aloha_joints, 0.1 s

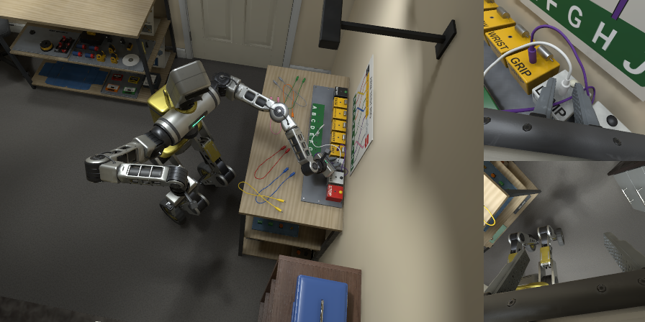R joints -7 126 31 108 -50 96 -148, 339 -318 335, 0 0 -100, 0 -100 0, 110. L joints 84 17 -118 42 -134 81 112, 654 378 73, 30 83 -48, 94 -34 0, 26. Torso joints 328. Base. Camera 836 -627 1634, -30 39 -87, 77 64 3
[1.470, 0.292, -2.061, 0.734, -2.330, 1.414, 1.957, 0.23, -0.130, 2.192, 0.538, 1.883, -0.869, 1.681, -2.575, 1.00, 0.328, 0.000, 0.000, 0.000]

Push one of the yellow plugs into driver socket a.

[1.530, 0.308, -2.064, 0.875, -2.313, 1.505, 2.001, 0.23, -0.128, 2.191, 0.538, 1.882, -0.868, 1.684, -2.576, 1.00, 0.327, 0.000, 0.000, 0.000]
